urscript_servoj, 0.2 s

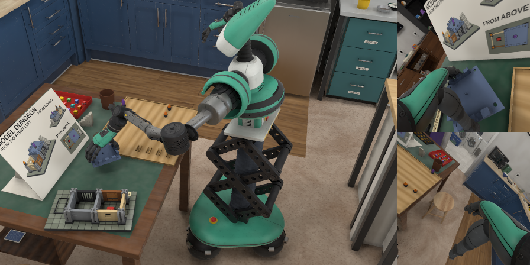R joints 15 55 43 139 81 -113 18, 336 -341 316, 1 0 -100, 98 20 1, 96, tips 15 -12 123, 21 106 124, 4 106 125, -13 107 122, -28 104 102. L joints 67 79 -70 105 43 -77 88, 507 468 87, 0 1 -100, -58 -81 -1, 96, tips 16 21 118, 21 -115 119, 4 -114 121, -12 -114 118, -28 -106 101. Torso joints 219. Base. Camera -383 1481 1255, 31 -72 -62, -90 -42 4
servoj([0.2643, 0.9587, 0.7563, 2.4323, 1.4221, -1.9806, 0.3140]) # right
rq_move(0) # right
set_thumb([0.015, -0.012, 0.123]) # right
set_index([0.021, 0.106, 0.124]) # right
set_middle([0.004, 0.106, 0.125]) # right
set_ring([-0.013, 0.107, 0.122]) # right
set_little([-0.028, 0.104, 0.102]) # right
servoj([1.1714, 1.3806, -1.2263, 1.8320, 0.7577, -1.3357, 1.5340]) # left
rq_move(0) # left
set_thumb([0.016, 0.021, 0.118]) # left
set_index([0.021, -0.115, 0.119]) # left
set_middle([0.004, -0.114, 0.121]) # left
set_ring([-0.012, -0.114, 0.118]) # left
set_little([-0.028, -0.106, 0.101]) # left
set_torso([0.219])
set_base([0.000, 0.000, 0.0000])

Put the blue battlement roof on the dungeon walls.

servoj([1.1659, 1.4150, -1.2061, 1.7927, 0.7845, -1.3878, 1.5989]) # left
set_thumb([0.013, 0.008, 0.122]) # left
set_index([0.020, -0.103, 0.123]) # left
set_middle([0.005, -0.106, 0.122]) # left
set_ring([-0.012, -0.109, 0.120]) # left
set_little([-0.028, -0.107, 0.100]) # left
set_base([0.000, 0.000, 0.0002])
